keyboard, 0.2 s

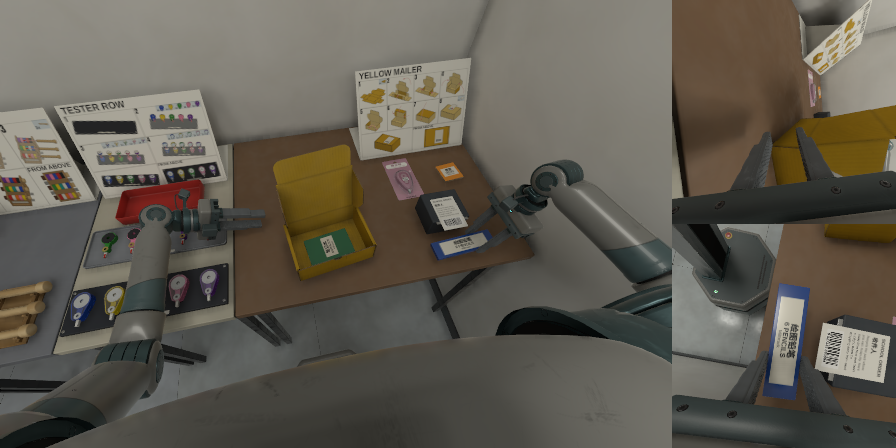R 402 684 371, -23 97 -4, -25 -2 97, 51. L -234 688 446, 85 43 31, 40 -90 14, 40. Base. Head -12 58. Camera 763, 0 85 53, 100 0 0

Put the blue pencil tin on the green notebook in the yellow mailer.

R> a45 r13 w1 i1 q1 x6
